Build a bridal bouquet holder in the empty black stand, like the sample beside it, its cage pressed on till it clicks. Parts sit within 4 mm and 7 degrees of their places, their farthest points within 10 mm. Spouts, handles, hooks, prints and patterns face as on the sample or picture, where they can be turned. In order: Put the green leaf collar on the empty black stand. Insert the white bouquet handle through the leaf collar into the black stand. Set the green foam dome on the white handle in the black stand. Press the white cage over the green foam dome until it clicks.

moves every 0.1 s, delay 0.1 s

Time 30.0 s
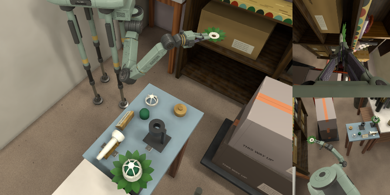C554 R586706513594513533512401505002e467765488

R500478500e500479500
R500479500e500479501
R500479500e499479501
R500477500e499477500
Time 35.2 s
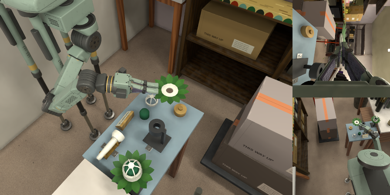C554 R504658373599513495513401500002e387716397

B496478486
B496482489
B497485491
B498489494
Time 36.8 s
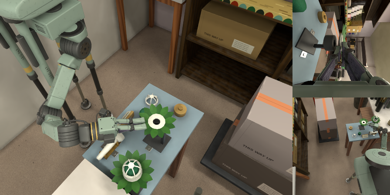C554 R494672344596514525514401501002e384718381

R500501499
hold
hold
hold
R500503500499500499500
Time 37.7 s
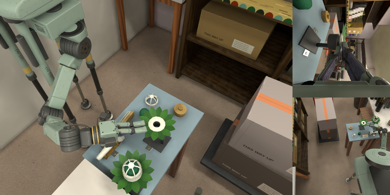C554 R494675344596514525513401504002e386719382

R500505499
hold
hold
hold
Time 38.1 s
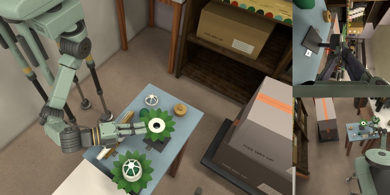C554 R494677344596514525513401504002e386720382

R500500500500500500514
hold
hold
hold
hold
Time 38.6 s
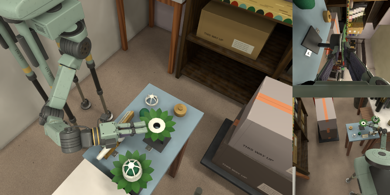C554 R494677344596514525514401504016e386720382

hold
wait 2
R484498496
R470496493500501501500
R467495495501505506500
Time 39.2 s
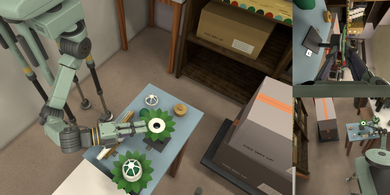C554 R492676343596514525514401504020e385720383

R475497500501509512540
R484500503501511515540
R489501504502511515540
R493501505502511515540
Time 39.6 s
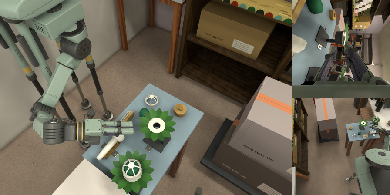C554 R481675342595527515528404501026e375715384

R494501505501511515536
R494501505501511515500
R493501505502511516500
R494501506502511515500
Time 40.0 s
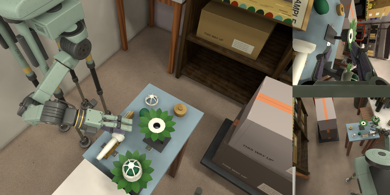C554 R478676344588548500548412493060e367704383

R494501506501511515500
R494501505501511515500
R493501505501511515500e494459495
R494502505502511515500
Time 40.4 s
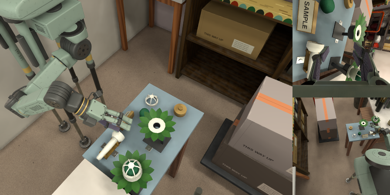C554 R476676346574566487564425482070e363689381

R494503505502511515500
R495504505502511515500
R495506505501511515500
R496506504501511515500
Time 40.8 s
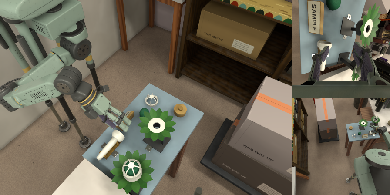C554 R473677348554581478575441469070e363673379

R496507503502511515500
R495507503502511515500
R495507503501511514500
R496506503501510514500
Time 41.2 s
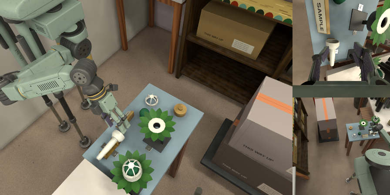C554 R471680350531591473579460455070e369658376

R497505503501509513500
R498503502501506508500
hold
hold
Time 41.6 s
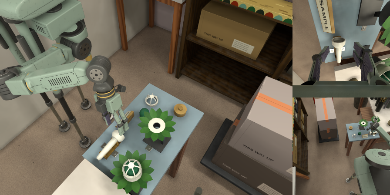C554 R469682351511595471579474444070e376649375

R500501500
hold
hold
R502510500
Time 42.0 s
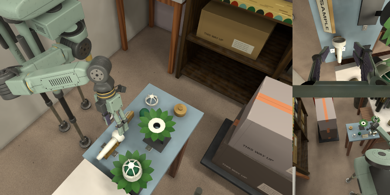C554 R469683351511595471579474444070e376649375

R504521500
R505525500
R504522501
R503518501
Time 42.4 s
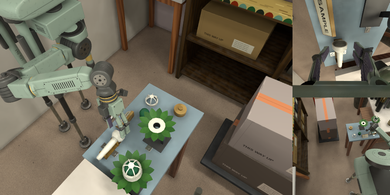C554 R471690351511595471579474444070e376652374

R502516500
R501512499
R501508500500501500500
hold
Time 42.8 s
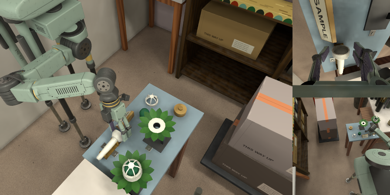C554 R472697351511595471579474444070e376655373

hold
hold
R499500500500500500475
hold
R500500500
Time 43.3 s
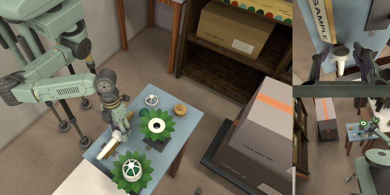C554 R472697351511595471578474443070e376656373

hold
hold
hold
hold
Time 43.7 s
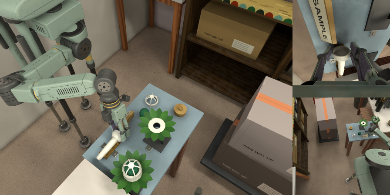C554 R472697351511595471578474443052e376656373

hold
R500500500500500500490
hold
hold
hold
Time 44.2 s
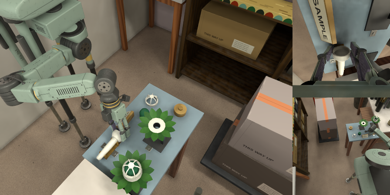C554 R472697351511595471578474443051e376656373

hold
R501483500501500499500
R502467500504501496500
R504459501508502491500
R505462500511503488500
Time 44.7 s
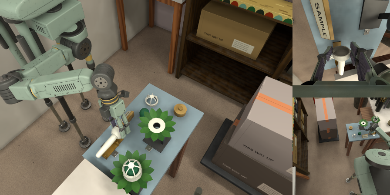C554 R472688351514596475577473442051e377653373

R506464499512504486500
R506467500512504486500
R506466500513504485500
R506467500513504486500
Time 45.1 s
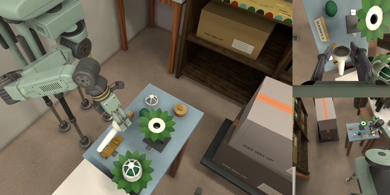C554 R475673351533594491567470432051e375655374

R507467500512504486500
R507466500512504485500
R506467500512504485500
R506467500513504485500
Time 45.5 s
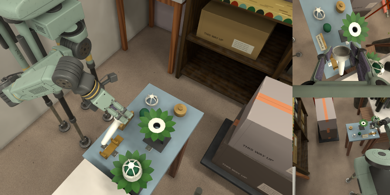C554 R477659351552585505557471423051e376657373

R506468500513504486500
R507468499513504486500
R509470499512504486500
R512473499512504486500
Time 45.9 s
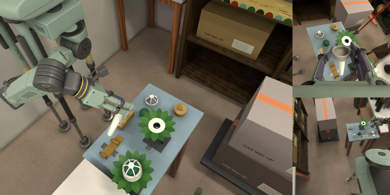C554 R480645351568571517546476415051e377660372

R516478498513504485500
R520483497512504485500
R526491496512504485500
R531496496513504485500
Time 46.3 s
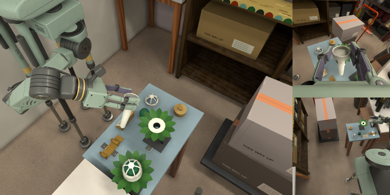C554 R488636350583551524537483408051e380665370

R532502495513504485500
R531506495512505486500
R528509496512504487500
R524510497510503488500
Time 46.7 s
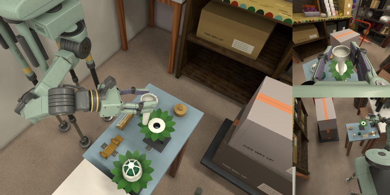C554 R501637349592528526529495404051e386677368

R514508497506502492500
R505504498
R501500500501501499500
hold
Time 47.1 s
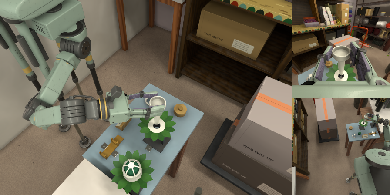C554 R506640348595517526526500403051e389687368

R500500500500500500500
hold
R500502500
R500512500
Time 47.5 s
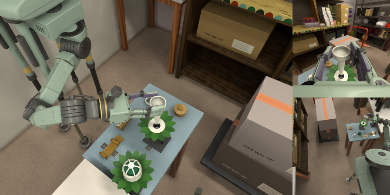C554 R506640348595517525526500403051e389687368

R500524500
R500533500
R500538500500500501500
R500540500
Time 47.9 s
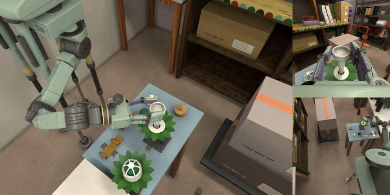C554 R506651348595517525526500403051e387694370

R500537500
R500532500
R500526500
R500518500
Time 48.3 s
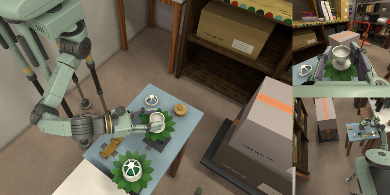C554 R506666348595517525526500403051e386704374

R500512500
R500506500
hold
hold
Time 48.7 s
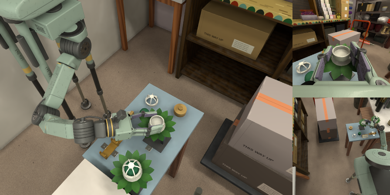C554 R506670348595518525526500403051e386708376

R500500500
hold
R500500500500500500514
hold
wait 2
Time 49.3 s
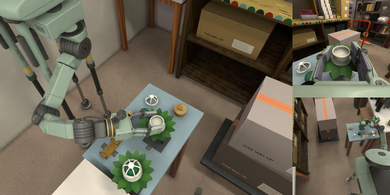C554 R506670348595518525526500403059e386708376

hold
hold
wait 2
R502486503500500501500
R506473507499500504496
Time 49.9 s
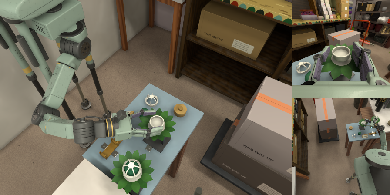C554 R506670348595518525526500403065e386708376

R514472518498501509500
R519480528498503515500
R511488532497503517500
R497493531497503517500
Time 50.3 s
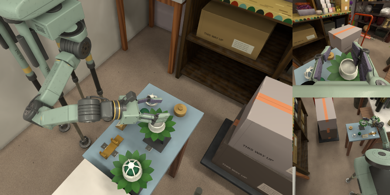C554 R512659357591534522523501403061e386692370

R483497529497503518500
R474499529497503518500
R469502527497502518500
R467505526497502518500
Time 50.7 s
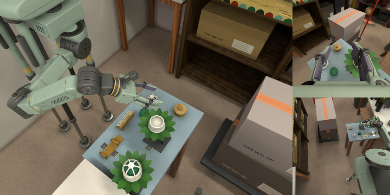C554 R504658369580557516518502402061e380673370

R470509521497502518500
R474515516498502518500
R481523511498502519500
R488530505497502518500
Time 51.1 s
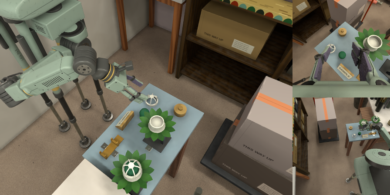C554 R492663377563577510514502401061e373659374

R495538499497502518500
R500544495497503518500
R504544494498502515500
R505540495498502511500
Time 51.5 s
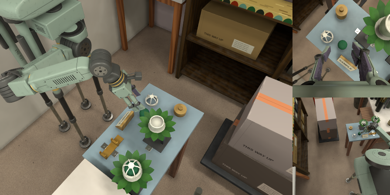C554 R490680377541591504510500400061e378651374

R504526497499501506500
R502510500
R501502500
hold
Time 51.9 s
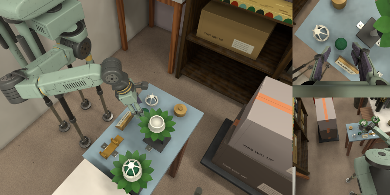C554 R492689376534594503509500400061e382650372

hold
R500499500
hold
hold
hold
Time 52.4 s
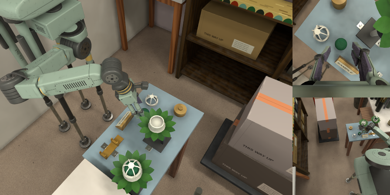C554 R492689376534594503509500400061e382651372

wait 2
R503508500
R506516500500500501500
R507518501
R506515501
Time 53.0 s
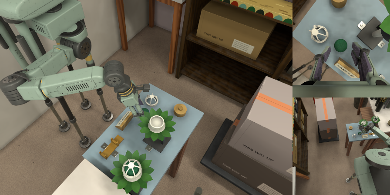C554 R493694376534594503509500400061e384652371

R504511500
R502508500
R501504500
hold
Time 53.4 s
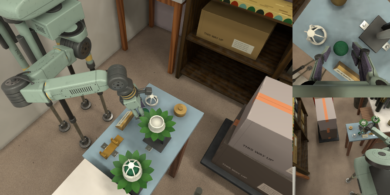C554 R495698376534594503509500400061e385653370

hold
R500500500500500500479
hold
hold
hold
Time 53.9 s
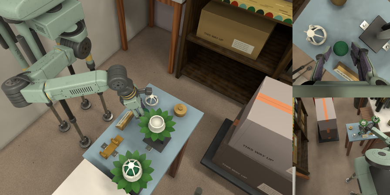C554 R495698376534594503509500400054e385653370

hold
hold
hold
hold
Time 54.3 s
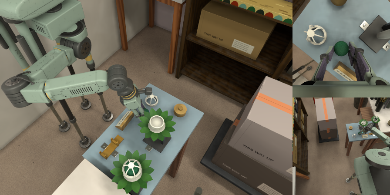C554 R495698376534594503509500400042e385654370

R498485500
R495469501500501500500
R495456502500503500500
R496450504500505500500
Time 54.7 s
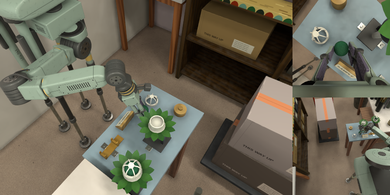C554 R494689376534594503508500400042e385651371

R497448505500507500500
R498449504500507500500
R501450498500508500500e513483502
R506452490500509500500e519486499
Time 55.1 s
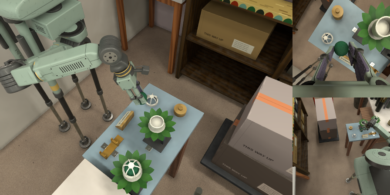C554 R493667377534594499498500400042e385639374

R513466475500509500500e522488498
R518479463500509500500e529500492
R521492455500509500500e531506490
R523502453500508500500
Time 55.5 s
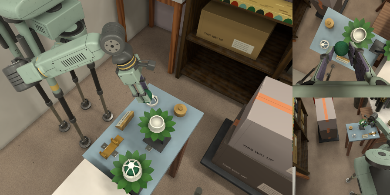C554 R498654366533594495484500401042e395635373

R520510458499507500500
R517515465499506500500
R510512478499504500500
R505507490
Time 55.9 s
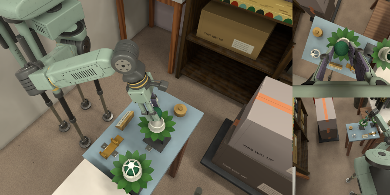C554 R506658350532594492475501403042e405637371

R501502498
R500501499
hold
hold
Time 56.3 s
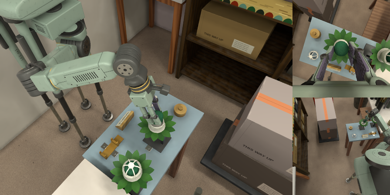C554 R507659349532594491474500403042e407638370

R500505500
R500511501499500499500
R500513500
R500511500
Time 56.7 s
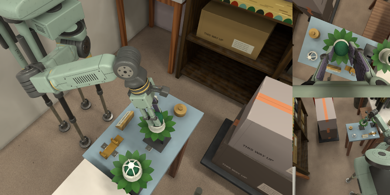C554 R507662349533594490474499403042e406639370

R500508500
R500506500
hold
hold
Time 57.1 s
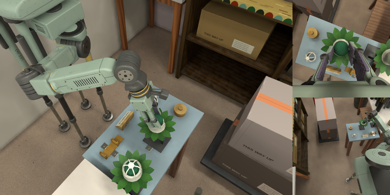C554 R507665349533594490474499403042e404641369

hold
R500500500501500500516
hold
R500500500500500500500
hold
